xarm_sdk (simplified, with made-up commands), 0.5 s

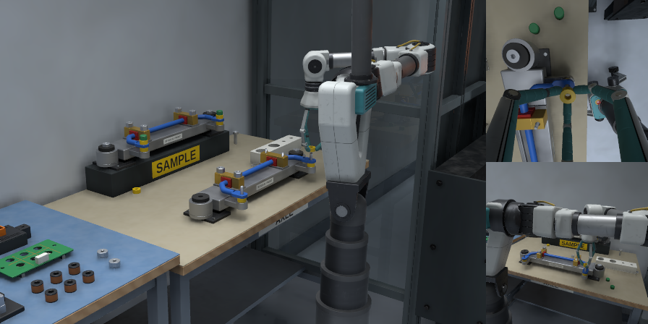R 256 -417 946, 0 1 -100, -72 70 0, 21, tips 0 -16 199, 15 10 199, -15 9 199. Base. Camera -466 1726 1648, 40 -86 -32, -91 -42 0
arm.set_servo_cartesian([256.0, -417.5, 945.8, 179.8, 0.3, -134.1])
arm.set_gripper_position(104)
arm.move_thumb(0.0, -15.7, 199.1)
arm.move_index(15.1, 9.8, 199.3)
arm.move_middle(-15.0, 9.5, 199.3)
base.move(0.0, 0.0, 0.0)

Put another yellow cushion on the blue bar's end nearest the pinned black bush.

arm.set_servo_cartesian([256.2, -418.0, 916.6, 179.7, 0.7, -134.2])
arm.set_gripper_position(32)
arm.move_thumb(0.0, -6.0, 196.5)
arm.move_index(-1.9, 1.8, 193.0)
arm.move_middle(2.0, 2.4, 193.4)
base.move(0.1, 0.0, 0.0)
